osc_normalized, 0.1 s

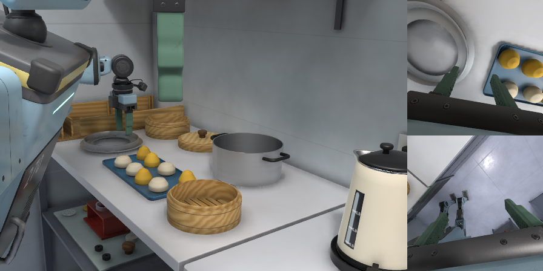R 342 -362 413, 0 0 -100, 0 -100 0, 110. L 206 633 90, 0 -1 -100, 50 -87 1, 62. Base. Camera 336 -792 477, 9 96 -28, 100 -9 2

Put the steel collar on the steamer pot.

[0.000, 0.000, 0.000, 0.000, 0.000, 0.000, -1.00, -0.019, 0.051, -0.050, 0.000, 0.000, 0.000, -0.13, 0.000, 0.000, 0.000]
